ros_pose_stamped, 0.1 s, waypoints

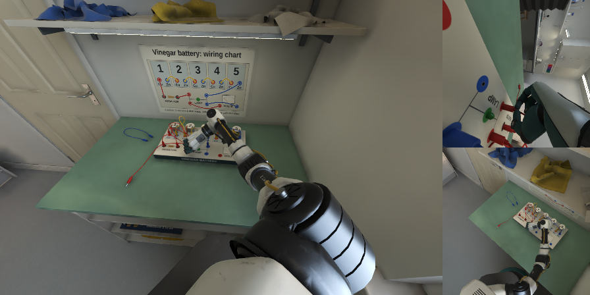R 569 -317 918, 72 34 -61, -43 90 0, 0, tips 16 41 106, 18 56 109, 7 45 63, -10 43 56, -22 42 51. Base. Head -45 45. Camera 53 -60 1484, 49 -50 -72, -71 -71 1
pose: {position: {x: 0.5690, y: -0.3175, z: 0.9178}, orientation: {x: -0.198, y: 0.875, z: 0.097, w: 0.432}}
gripper: {position: 0.0000}
thumb: {thumb_x: 0.0161, thumb_y: 0.0405, thumb_z: 0.1061}
index: {index_x: 0.0183, index_y: 0.0563, index_z: 0.1091}
middle: {middle_x: 0.0067, middle_y: 0.0449, middle_z: 0.0627}
ring: {ring_x: -0.0096, ring_y: 0.0426, ring_z: 0.0558}
little: {little_x: -0.0218, little_y: 0.0415, little_z: 0.0506}
base: {forward: 0.0000, left: 0.0000, turn_left: 0.000}
head: {pan: -0.783, tilt: 0.785}

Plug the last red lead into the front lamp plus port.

pose: {position: {x: 0.5669, y: -0.3177, z: 0.9021}, orientation: {x: -0.194, y: 0.879, z: 0.093, w: 0.426}}
gripper: {position: 0.0001}
thumb: {thumb_x: 0.0220, thumb_y: 0.0632, thumb_z: 0.0886}
index: {index_x: 0.0245, index_y: 0.0328, index_z: 0.0898}
middle: {middle_x: 0.0067, middle_y: 0.0446, middle_z: 0.0633}
ring: {ring_x: -0.0097, ring_y: 0.0428, ring_z: 0.0557}
little: {little_x: -0.0215, little_y: 0.0416, little_z: 0.0505}
base: {forward: 0.0003, left: 0.0002, turn_left: 0.000}
head: {pan: -0.792, tilt: 0.785}
